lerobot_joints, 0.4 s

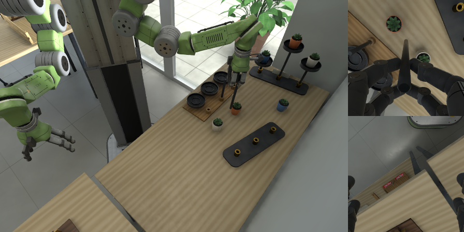R joints 9 -40 75 81 113 157 13, 387 -246 241, 0 0 -100, 0 100 0, 126, tips 18 -74 147, 18 74 147, -18 74 147, -18 -74 147. L joints 62 -32 84 63 115 154 -139, 249 511 260, 0 -1 -100, 98 -20 0, 7, tips 18 10 147, 18 -13 147, -18 -6 145, -18 6 145. Torso joints 831. Base. Camera 879 108 930, -60 13 -79, 23 97 -2
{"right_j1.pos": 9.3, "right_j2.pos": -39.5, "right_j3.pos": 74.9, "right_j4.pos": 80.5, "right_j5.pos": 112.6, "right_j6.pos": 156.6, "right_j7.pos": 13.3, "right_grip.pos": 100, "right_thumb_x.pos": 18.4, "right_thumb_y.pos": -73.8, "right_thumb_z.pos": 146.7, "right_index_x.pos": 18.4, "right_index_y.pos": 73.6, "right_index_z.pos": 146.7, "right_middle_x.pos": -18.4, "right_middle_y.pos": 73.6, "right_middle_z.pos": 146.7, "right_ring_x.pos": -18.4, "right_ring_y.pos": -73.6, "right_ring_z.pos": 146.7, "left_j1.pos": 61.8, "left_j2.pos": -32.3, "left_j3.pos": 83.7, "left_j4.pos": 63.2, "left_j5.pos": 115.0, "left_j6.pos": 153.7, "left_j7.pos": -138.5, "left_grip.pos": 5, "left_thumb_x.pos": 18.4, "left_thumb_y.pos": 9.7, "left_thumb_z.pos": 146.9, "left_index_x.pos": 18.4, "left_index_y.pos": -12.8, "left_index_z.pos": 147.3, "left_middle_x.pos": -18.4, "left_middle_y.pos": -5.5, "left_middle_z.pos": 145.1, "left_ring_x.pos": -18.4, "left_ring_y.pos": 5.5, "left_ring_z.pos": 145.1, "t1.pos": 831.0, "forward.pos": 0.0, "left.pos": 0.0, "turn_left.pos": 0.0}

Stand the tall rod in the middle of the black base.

{"right_j1.pos": 9.2, "right_j2.pos": -39.1, "right_j3.pos": 73.9, "right_j4.pos": 81.0, "right_j5.pos": 113.0, "right_j6.pos": 156.0, "right_j7.pos": 13.7, "right_grip.pos": 100, "right_thumb_x.pos": 18.4, "right_thumb_y.pos": -73.8, "right_thumb_z.pos": 146.7, "right_index_x.pos": 18.4, "right_index_y.pos": 73.6, "right_index_z.pos": 146.7, "right_middle_x.pos": -18.4, "right_middle_y.pos": 73.6, "right_middle_z.pos": 146.7, "right_ring_x.pos": -18.4, "right_ring_y.pos": -73.6, "right_ring_z.pos": 146.7, "left_j1.pos": 55.1, "left_j2.pos": -9.6, "left_j3.pos": 66.6, "left_j4.pos": 54.3, "left_j5.pos": 122.6, "left_j6.pos": 144.8, "left_j7.pos": -111.8, "left_grip.pos": 0, "left_thumb_x.pos": 18.4, "left_thumb_y.pos": -1.8, "left_thumb_z.pos": 141.6, "left_index_x.pos": 18.4, "left_index_y.pos": 4.8, "left_index_z.pos": 139.6, "left_middle_x.pos": -18.4, "left_middle_y.pos": 6.3, "left_middle_z.pos": 139.0, "left_ring_x.pos": -18.4, "left_ring_y.pos": -6.3, "left_ring_z.pos": 139.0, "t1.pos": 834.1, "forward.pos": 0.0, "left.pos": 0.0, "turn_left.pos": 0.0}
